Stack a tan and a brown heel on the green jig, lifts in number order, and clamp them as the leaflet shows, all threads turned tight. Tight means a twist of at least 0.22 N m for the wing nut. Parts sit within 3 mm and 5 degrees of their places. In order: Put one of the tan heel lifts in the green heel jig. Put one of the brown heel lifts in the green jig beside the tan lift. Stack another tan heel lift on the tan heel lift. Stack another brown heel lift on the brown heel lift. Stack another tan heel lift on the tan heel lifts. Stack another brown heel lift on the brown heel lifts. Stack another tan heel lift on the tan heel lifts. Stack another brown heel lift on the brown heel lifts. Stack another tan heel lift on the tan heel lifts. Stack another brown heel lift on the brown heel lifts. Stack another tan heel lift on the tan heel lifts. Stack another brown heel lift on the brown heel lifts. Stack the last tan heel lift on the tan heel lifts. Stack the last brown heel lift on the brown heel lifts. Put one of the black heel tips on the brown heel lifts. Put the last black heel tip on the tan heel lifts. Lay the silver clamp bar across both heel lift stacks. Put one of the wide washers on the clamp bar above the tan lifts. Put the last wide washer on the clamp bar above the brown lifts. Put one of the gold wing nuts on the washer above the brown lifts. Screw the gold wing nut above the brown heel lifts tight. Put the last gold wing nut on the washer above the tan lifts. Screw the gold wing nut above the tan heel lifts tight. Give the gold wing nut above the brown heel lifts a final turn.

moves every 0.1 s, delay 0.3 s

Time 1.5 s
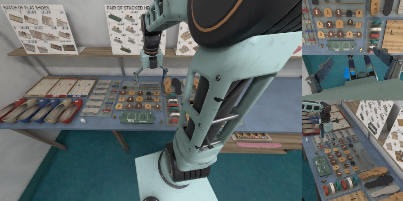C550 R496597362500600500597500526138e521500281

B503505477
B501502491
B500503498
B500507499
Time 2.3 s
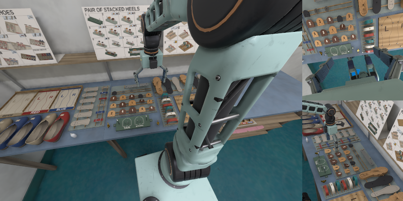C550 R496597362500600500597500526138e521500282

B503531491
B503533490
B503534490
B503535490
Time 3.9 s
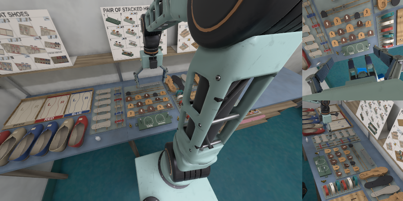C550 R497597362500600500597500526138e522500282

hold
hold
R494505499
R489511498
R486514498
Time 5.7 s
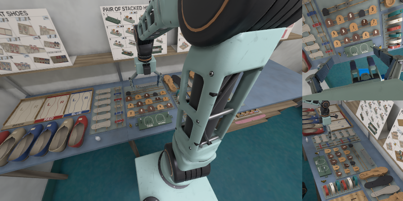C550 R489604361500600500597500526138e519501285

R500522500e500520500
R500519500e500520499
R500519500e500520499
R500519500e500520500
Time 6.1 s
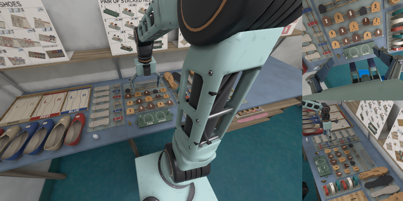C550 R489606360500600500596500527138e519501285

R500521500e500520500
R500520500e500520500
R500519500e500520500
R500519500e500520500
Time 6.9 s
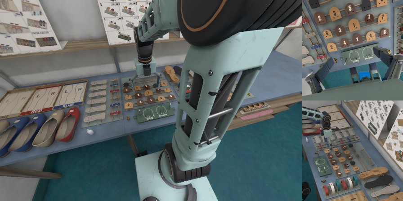C550 R489606360500600500596500527138e519501285

hold
hold
hold
hold
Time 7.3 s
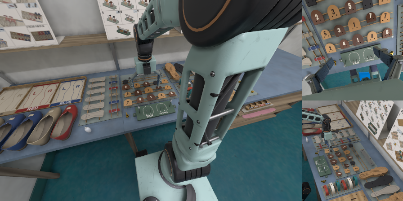C550 R489603361500600500596500527138e519501284

R501508508500500500460
R503517517500500500460
R505527526500501500460
R505532532500501500460
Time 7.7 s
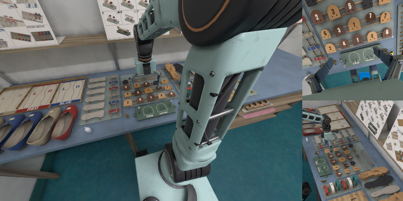C550 R489604361500600500596500527138e519501285

R506536535500500500460
R506536533501500500468
R504532523
R502527514
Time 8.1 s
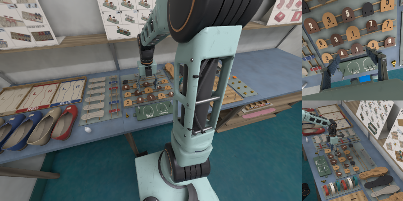C550 R491616373500600499597500526091e518505297

R501518507
R501510503
R500504500
hold
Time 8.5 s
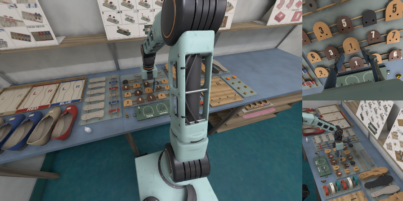C550 R492629382500600499597500526066e516512311

R500500500
hold
R500500500500500500482
hold
hold
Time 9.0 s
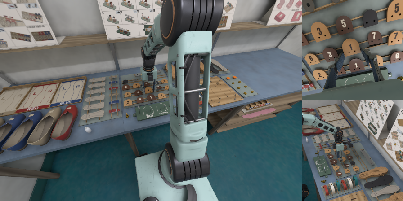C550 R492631382500600500597500526066e516513313

hold
R500499500
R500491499
R500481496
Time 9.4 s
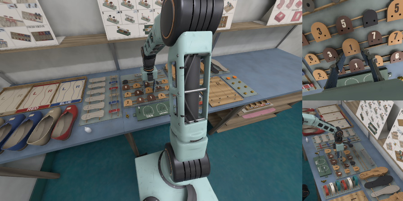C550 R492631382500600500597500526059e516513312

R500477482
R499480468
R499486458
R499491455
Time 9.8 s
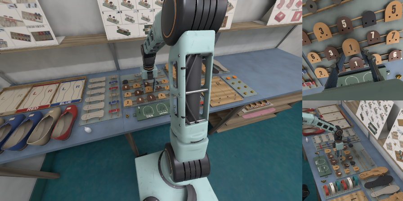C550 R492627381500600500597500526059e516511310

R500494455
R500495455
R500495453
R499495455
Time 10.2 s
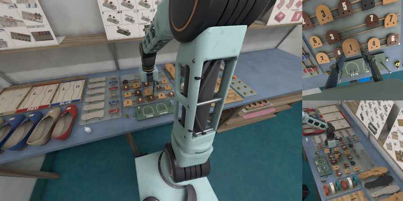C550 R492620365500600501597500526059e518504294

R499497463
R500500473
R500503484
R500505493
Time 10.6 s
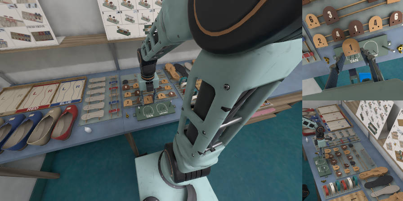C550 R493618345500600501597500526059e521499276

R500504498
hold
hold
hold
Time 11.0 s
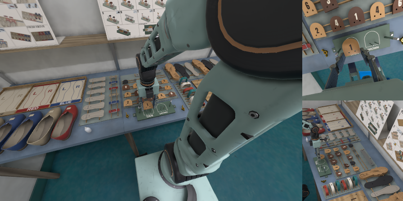C550 R493619337500600500597500526059e522499270

R500500500
R501502499
R502503499
R501503500
R500503501
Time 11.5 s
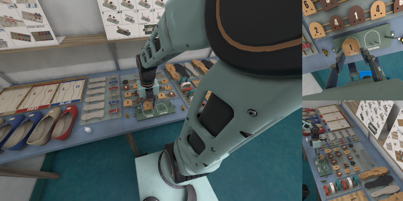C550 R493620336500600500597500526059e522499270

R500504500
R500505500
R500506500
R500506500
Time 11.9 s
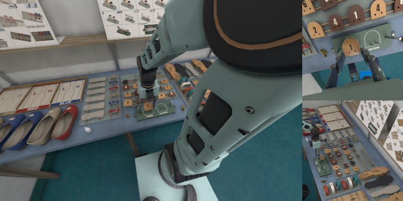C550 R493621336500600500597500526059e522499271

R500505500
R500505500
R500505500
R500506500
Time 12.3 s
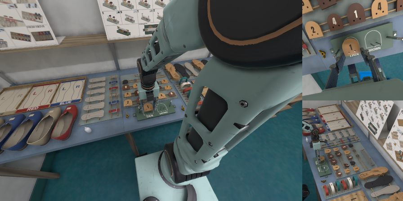C550 R494623336500600500597500526059e521499273

R500505500
R500505500
R500505500
R500506500
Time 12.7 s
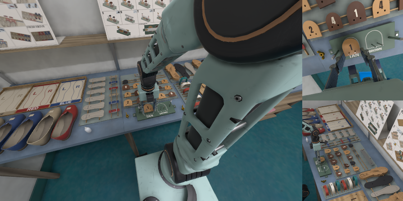C550 R494626336500600500597500526059e521499274

R500505500
R500505500
R500505500
R500506500
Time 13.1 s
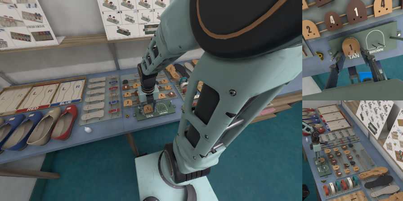C550 R494628336500600500597500526059e520500276

R500506500
R500504500
hold
hold
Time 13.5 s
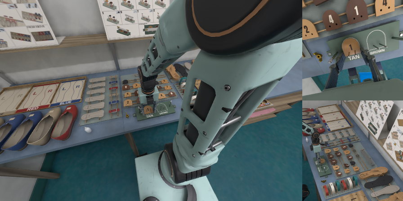C550 R493631336500600500597500526059e520500278

R500501500500500500510
R500501500500500500507
hold
hold
hold
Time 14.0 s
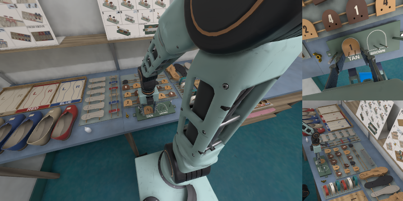C550 R493631336500600500597500526061e520500279

hold
hold
Re496500498
hold
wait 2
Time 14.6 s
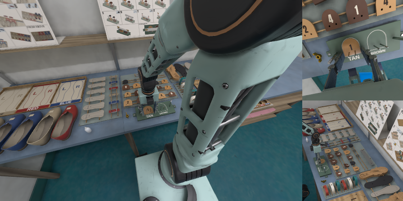C550 R493631336500600500597500526066e520500279

Re495500498
hold
hold
Re495500498
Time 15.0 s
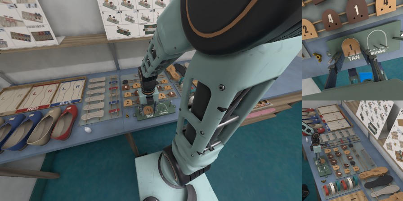C550 R494631336500600500597500526066e519500278

hold
R499498500
R501487500
R500474500
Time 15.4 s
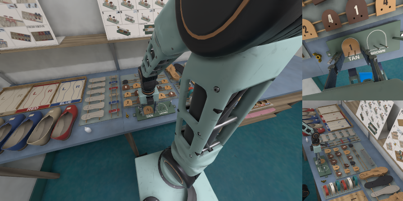C550 R494631336500600500597500526066e517500278

R500460500
R501454502
R502459512
R504475523
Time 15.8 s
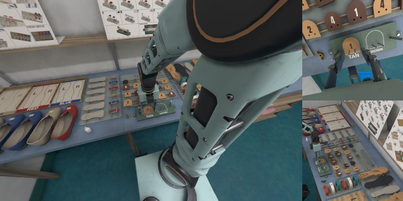C550 R493625336500600500597500526066e521499274

R506502535
R506526540
R506536541e455510543
R507536538e458514541
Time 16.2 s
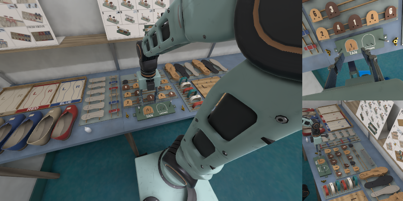C550 R494609340500600501597500526066e526499269

R505533529
R504528519
R501518509
R500512502
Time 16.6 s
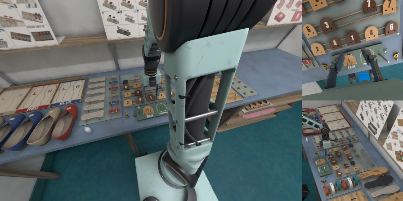C550 R497622358500600499597500526066e508503287

R500505499
hold
hold
R500500500500500500482
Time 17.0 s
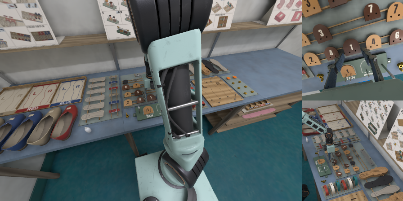C550 R497631363500600499597500526066e502507294

hold
hold
hold
hold
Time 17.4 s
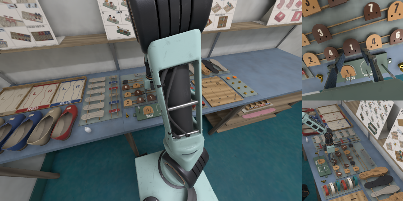C550 R497631363500600500597500526060e502506294

R501494500
R501484499
R508477490
R519476476
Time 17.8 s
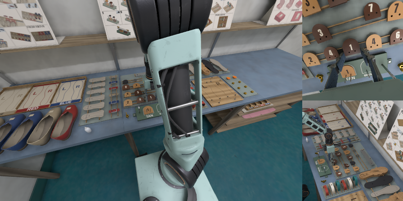C550 R497631363500600500597500526059e502506294

R528481467
R531488463
R528493467
R523497473
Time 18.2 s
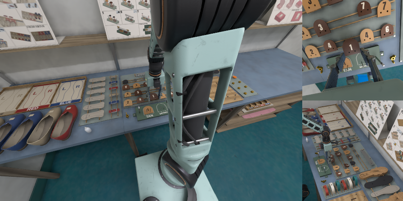C550 R503621357500600501597500526059e510502286

R515501482
R507504491
R502504497
hold
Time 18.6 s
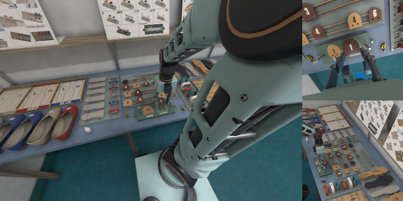C550 R514618345499600501597500526059e525499272

hold
R500500500
R500501500500499500500
R500502501
R500504501500499500500
R500505501
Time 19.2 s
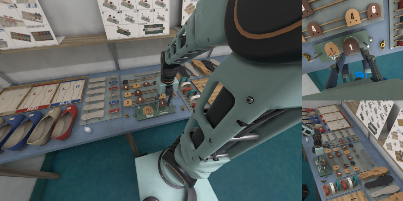C550 R516620342500600500597500526059e526499271

R500505500
R500505500
R500505500
R500506500
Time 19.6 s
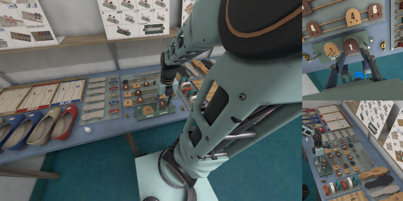C550 R516621343500600500596500528059e525499273

R500505500
R500505500
R500505500
R500506500
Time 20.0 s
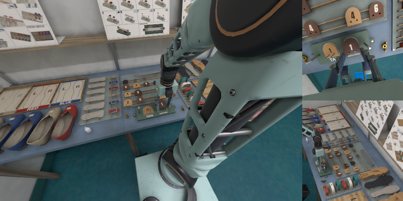C550 R516623343500600500596500528059e524499274

R500506500
R500505500
R500505501
R500505501
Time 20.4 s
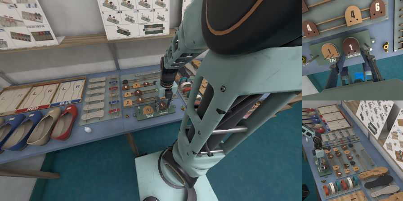C550 R516626343500600500596500528059e522499276

R500505500
R500505500501500500500
R500506500
R500506501
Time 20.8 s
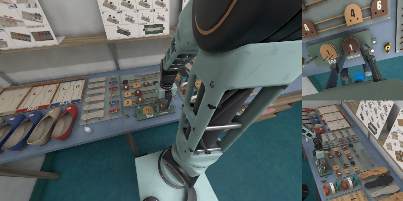C550 R516628343500600500596500528059e520500277

R500504501
R500500500
hold
hold
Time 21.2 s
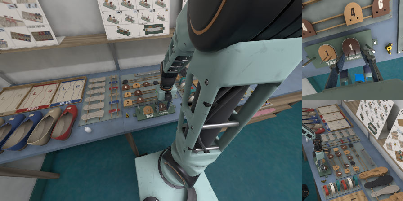C550 R516630343500600501596500528059e519500279

hold
hold
hold
R500500500500500500510
R500500501500500500505
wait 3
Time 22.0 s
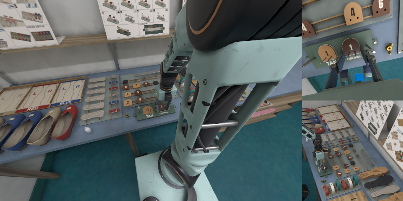C550 R516631343500600500596500528059e519500279

R500494499
R500484499
R496472501
R490463502500501500500
R477470504
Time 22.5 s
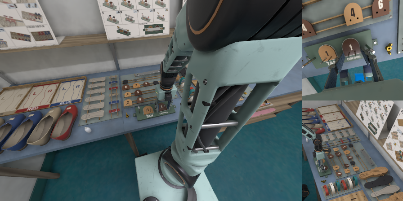C550 R516630343500600500596500528064e520500278

R462485506499502500500
R453500508499502500500
R452506508500502500500
R452507508500502501500
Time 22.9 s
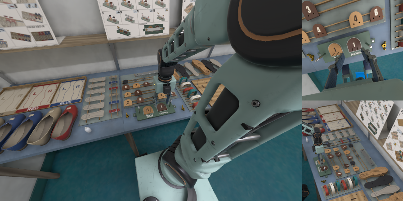C550 R511616344500600501596500527064e526499271

R452507508500502501500
R452507508500502501500
R453507508500502501500
R454509508500502501500
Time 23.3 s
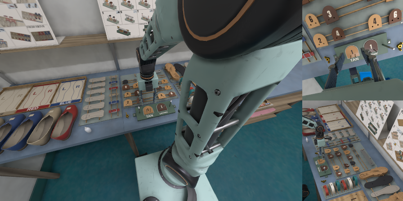C550 R490618347501600500597499524064e516500278

R454513508501502501500
R465517506
R479521503e478510509
R490518502
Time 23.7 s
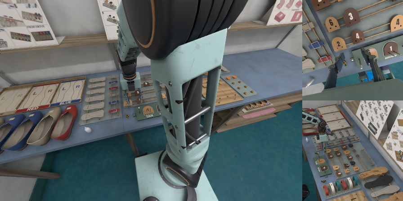C550 R469621350501600499598500520064e503504285

R497512501
R500506500
R500503500
R500501500500500500500
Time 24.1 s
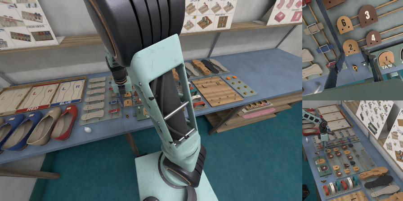C550 R458629351500600500598500519064e493508289

hold
R500499500500500500482
hold
hold
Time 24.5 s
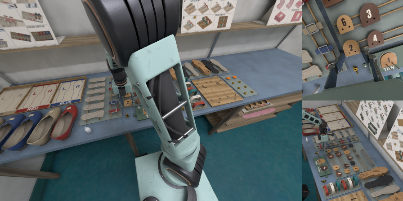C550 R458631351500600500598500519064e492508290

hold
hold
R501493500
R502483500
